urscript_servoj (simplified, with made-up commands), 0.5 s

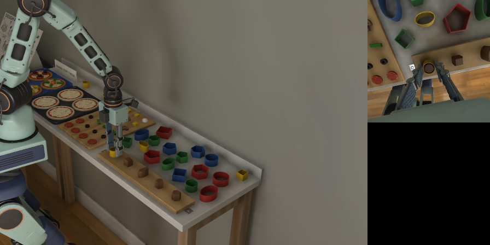R joints 54 16 27 133 -12 33 -28, 327 -167 45, 0 0 -100, 18 -98 0, 35. Torso joints 366. Base. Camera -334 -1490 968, 52 71 -48, 82 -57 5
servoj([0.9413, 0.2760, 0.4649, 2.3218, -0.2169, 0.5806, -0.4879])
rq_move(190)
set_torso([0.366])
set_base([0.000, 0.000, 0.0000])

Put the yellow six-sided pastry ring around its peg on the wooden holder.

servoj([0.9620, 0.2301, 0.4839, 2.3117, -0.1742, 0.6302, -0.5262])
rq_move(162)
